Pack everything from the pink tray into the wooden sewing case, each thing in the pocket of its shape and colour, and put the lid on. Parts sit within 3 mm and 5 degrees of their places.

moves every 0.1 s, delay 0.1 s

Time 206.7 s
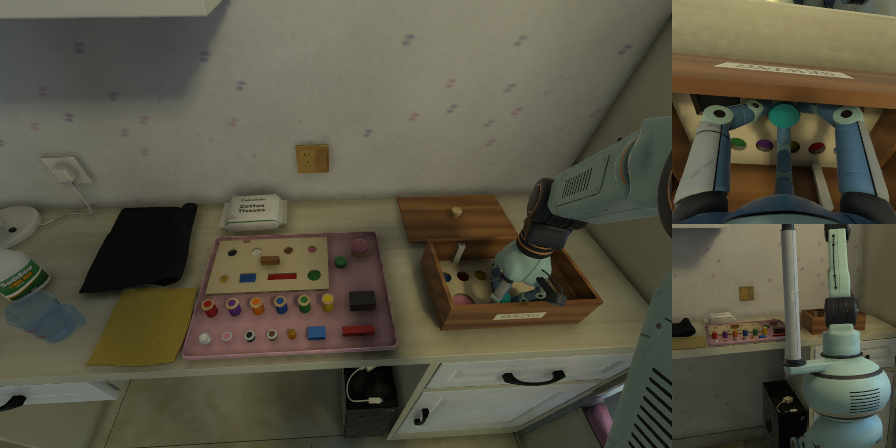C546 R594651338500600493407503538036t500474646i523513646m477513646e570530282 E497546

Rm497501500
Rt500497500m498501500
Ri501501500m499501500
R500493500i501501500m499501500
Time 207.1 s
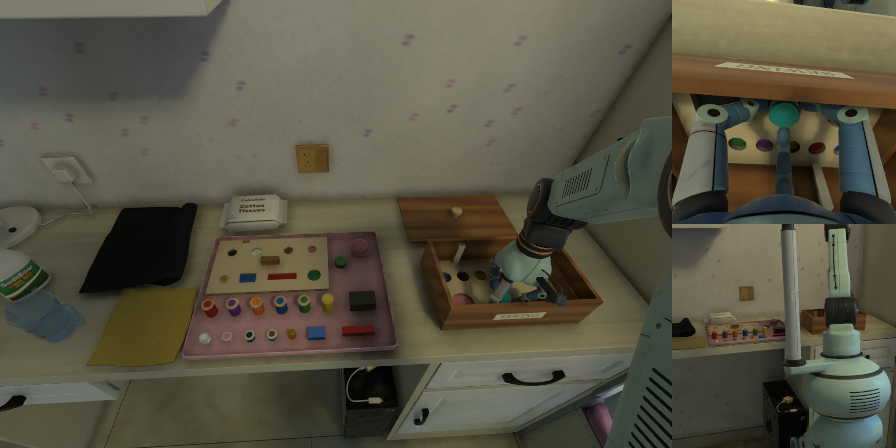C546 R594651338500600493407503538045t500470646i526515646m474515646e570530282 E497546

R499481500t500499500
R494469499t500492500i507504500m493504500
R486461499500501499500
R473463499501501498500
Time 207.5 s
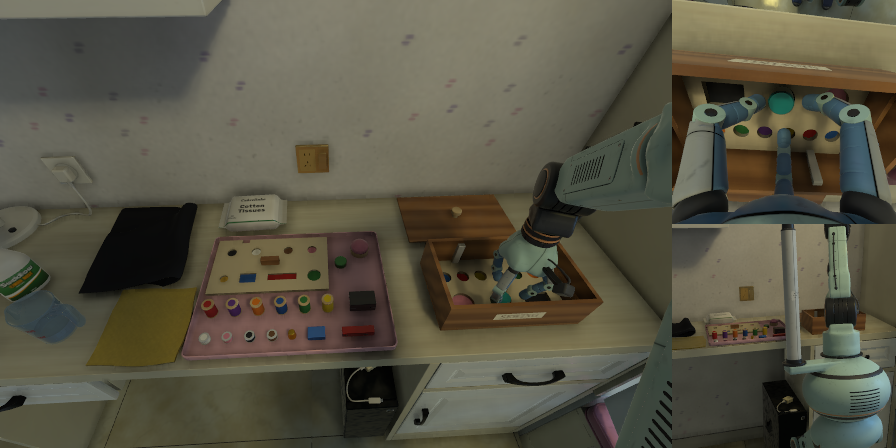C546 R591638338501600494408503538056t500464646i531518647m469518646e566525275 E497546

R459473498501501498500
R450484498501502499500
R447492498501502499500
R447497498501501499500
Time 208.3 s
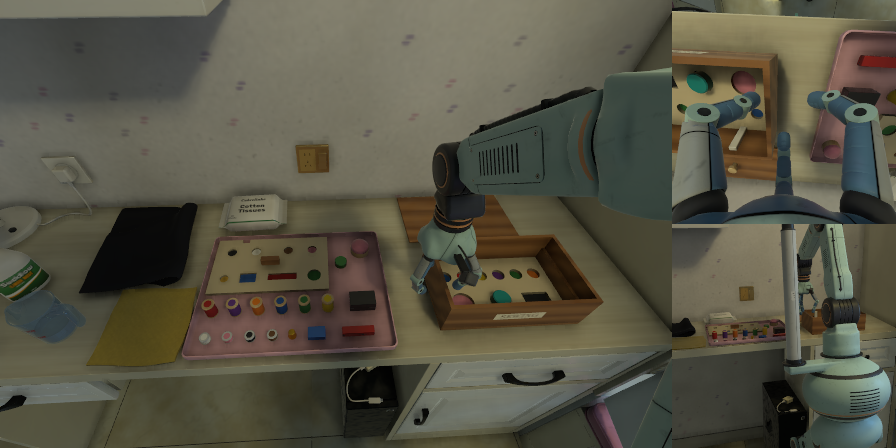C546 R547630336507600498410507543061t500461646i534519647m467519646e553520266 E497546

R445509498502502499500
R448513499
R451518498501501500500
R461524499501501500500
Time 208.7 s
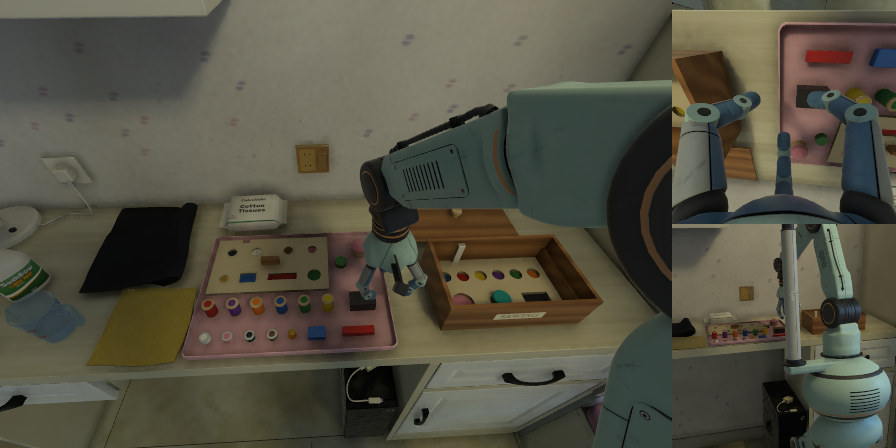C546 R524636335509600500411508545061t500461646i534519647m467519646e546523270 E497546

R477528500
R490524500
R497514500
R500505500501500500500
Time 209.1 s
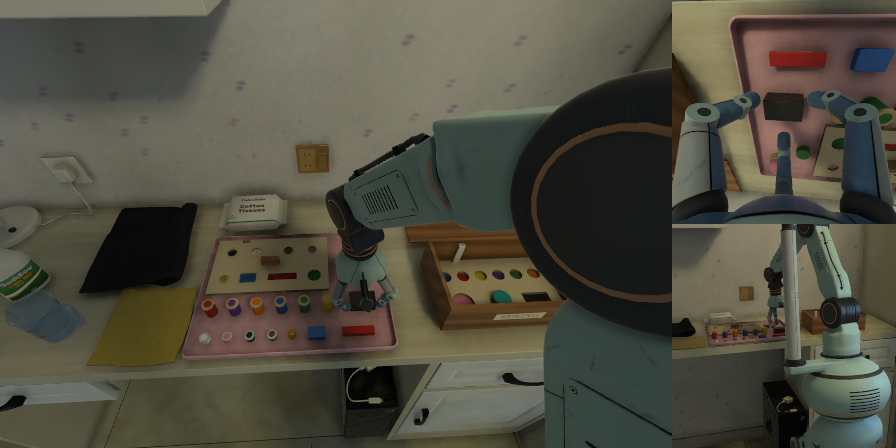C546 R517646335509600500411508545061t500461646i534519647m467519646e542527276 E497546

hold
hold
R500500500
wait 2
R502500502
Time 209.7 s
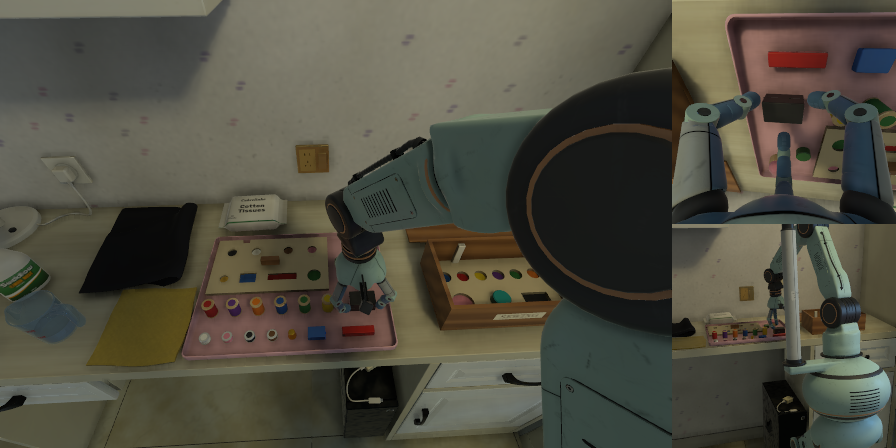C546 R517646335509600501411508546061t500461646i534519647m467519646e542526276 E497546

R503501503
R502505502
R501509501
R501511500
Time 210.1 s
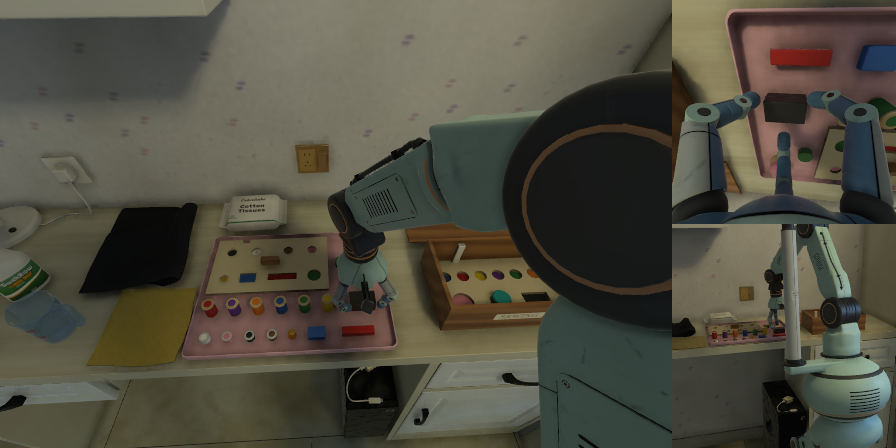C546 R518648336509600501411507546061t500461646i534519647m467519646e542527277 E497546

R500511500t500505500i496498500m504498500
R500507500
R500504500i496498500
Rt500505500i496498500m504498500
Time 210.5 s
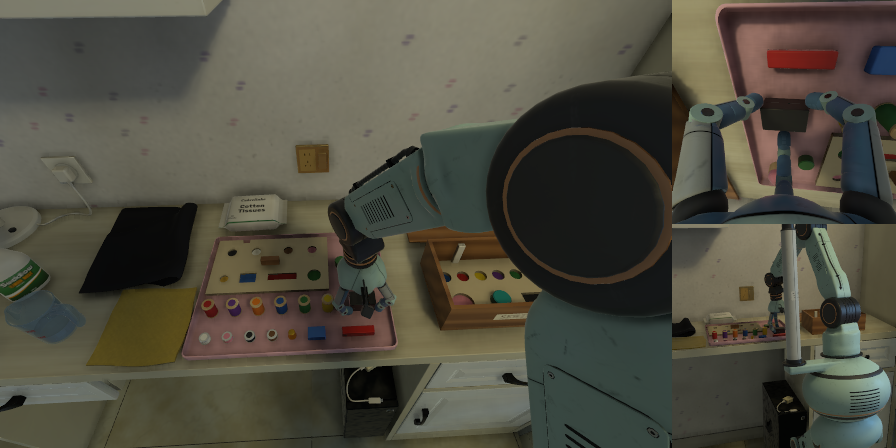C546 R518651336509600501411508546053t500466646i530517647m470517646e541529279 E497546

Ri496498500m504498500
Rt500505500i496498500
Rt500505500i496498500m499500500
Rt500499500i495498500
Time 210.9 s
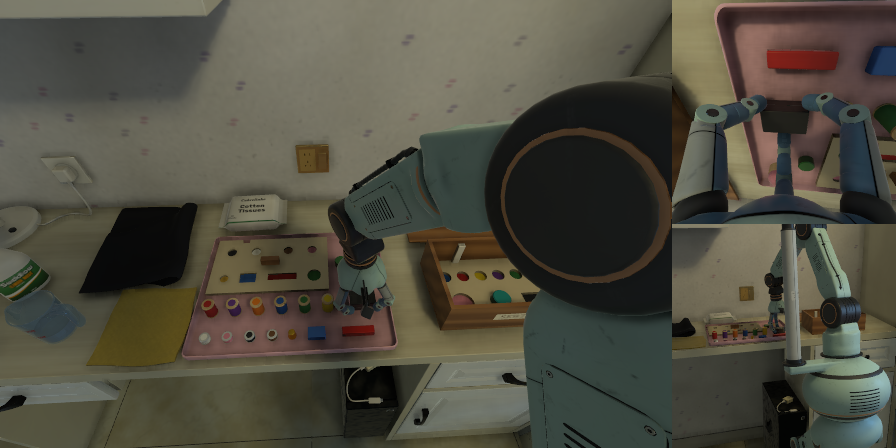C546 R518651336509600501411507546046t500470647i527515647m472516647e541529279 E497546

Ri495498500
Ri495497500
Rt500501500i499500500
Rt500505499i495497498m506497499
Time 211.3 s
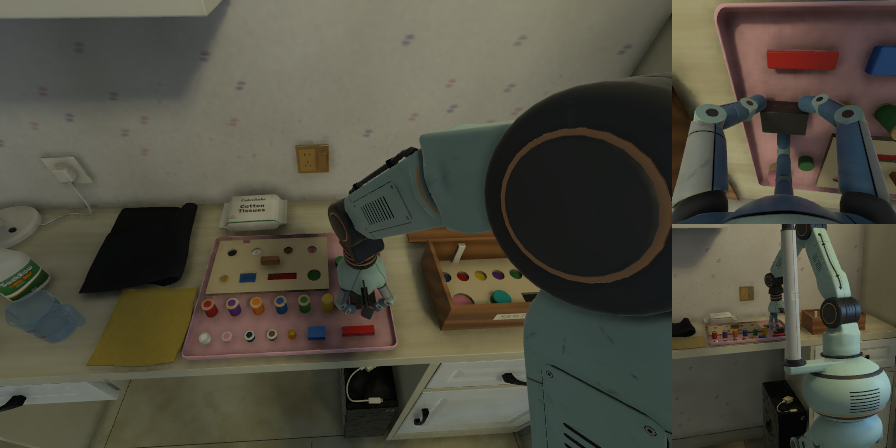C546 R518651336509600501411507546046t500468647i523513647m470517646e541529279 E497546

Rt500509498i491495496m510495497
R500498500t500510496i488493494m514493495
R500487500i489495495m513493496
R501474500t500507498i490497497m514492496
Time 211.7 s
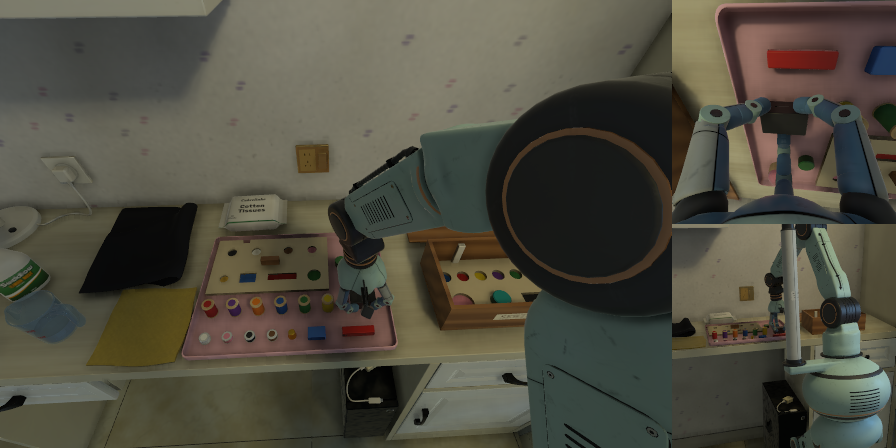C546 R518649336509600501411508546035t500476644i519507644m472516646e541528278 E497546

R508463500499500500500i492501498m515491495
R518459500
R532464501499500500500i492503498m514491495
R543474501498500499500
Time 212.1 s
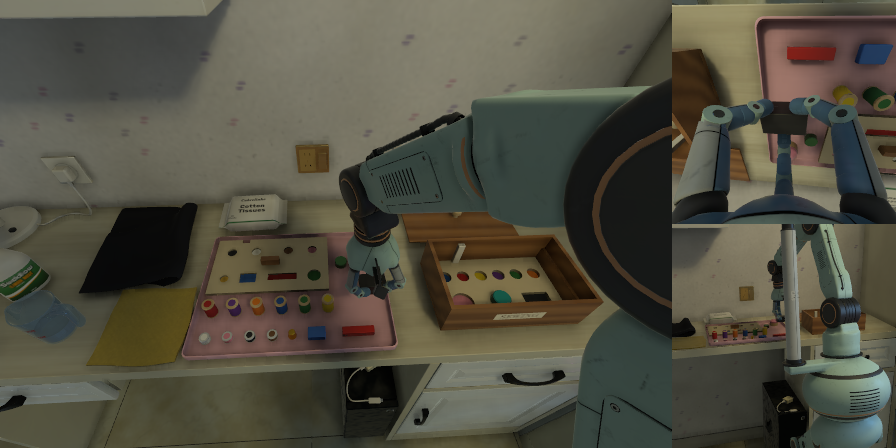C546 R526633336509600500411508545033t500478645i518506644m472517647e547522269 E497546

R550482501i492504498
R553488501498500499500
R554492501498500499500
R554494501
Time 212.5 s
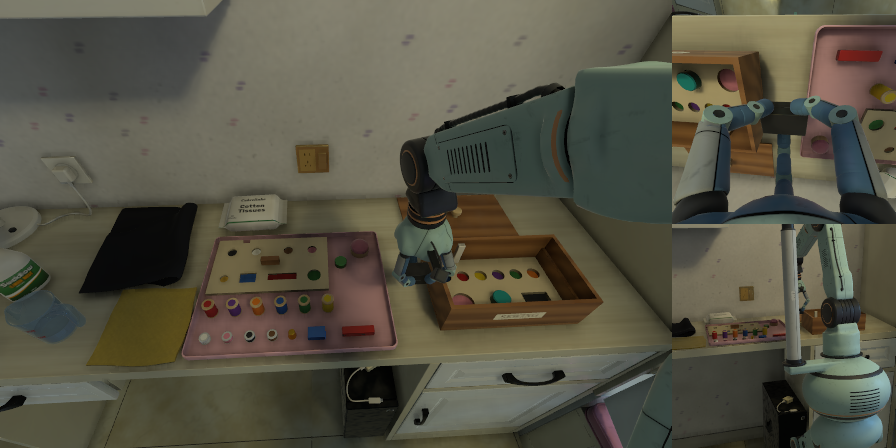C546 R549627337509600497411509545034t500478645i517507644m471517647e554519264 E497546

R554496501498500498500t500503499i492504498
R554498501498500498500
R554500502498500498500
R554502501
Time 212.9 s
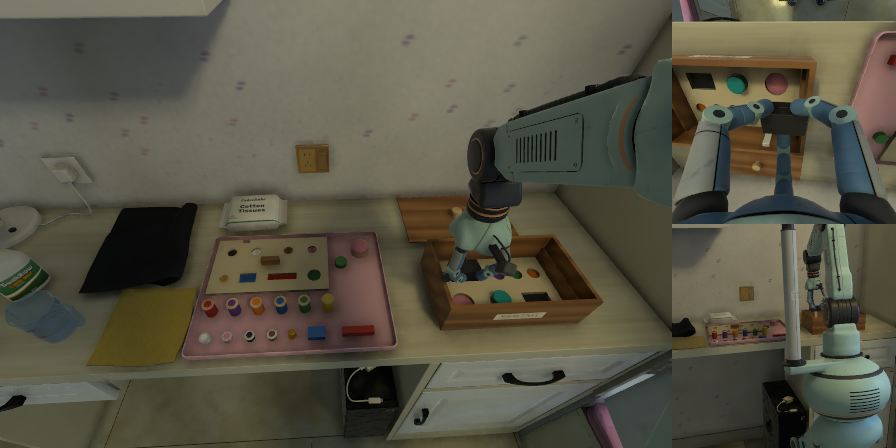C546 R573625337510599495411512545034t500478645i517507644m471516647e558520265 E497546

R555503501499500499500
R554505501498500499500
R555508502498500498500i492505499m515490494
R552513502
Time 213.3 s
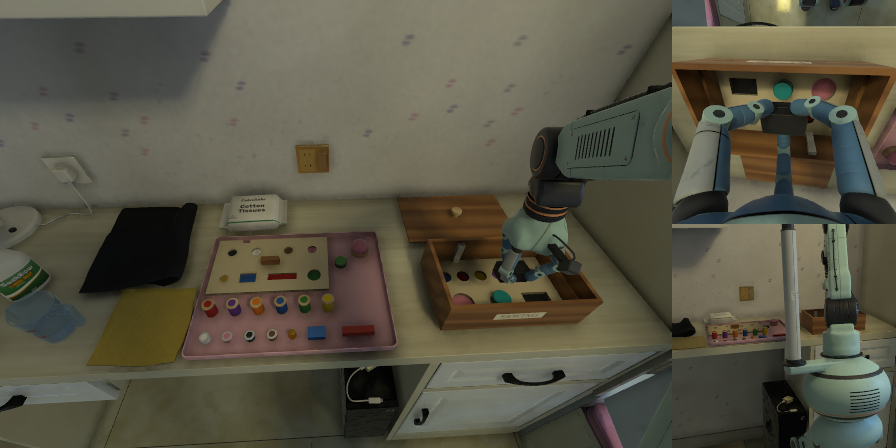C546 R597627337511599492411513545034t500478645i517508644m470516647e565523271 E497546

R548521501499500498500
R541529501t500504499i493498497m515492495
R526535501499500499500
R512535501
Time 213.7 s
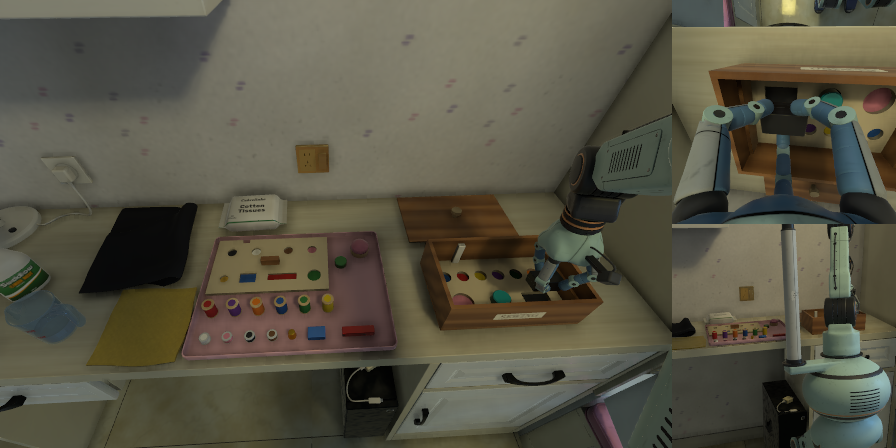C546 R614639338512599490412515544034t500478645i517507644m470516647e573529279 E497546

R504523500
R501509500t500504498
R500502500
hold
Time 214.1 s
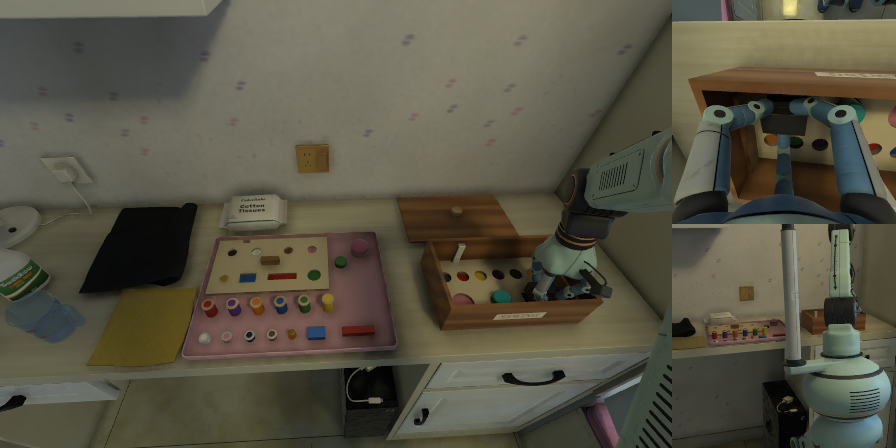C546 R615645338512599490412515544033t500478645i517506644m470517647e575531282 E497546

hold
Ri493501497
hold
hold
Rm514491495
